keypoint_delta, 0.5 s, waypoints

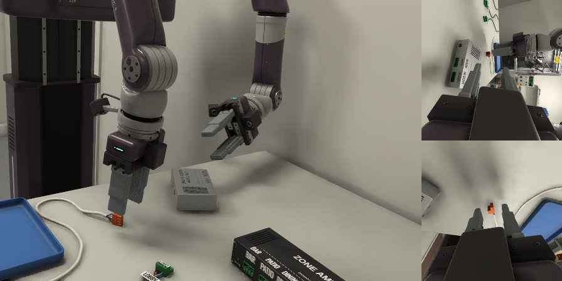R -101 343 639, -11 99 4, -40 -1 -92, 40. L 40 292 810, -51 29 -81, -44 -90 -5, 42. Camera 1196, 4 33 94, 99 -11 0

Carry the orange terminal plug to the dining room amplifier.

R500500500 L507514494508488495483496508
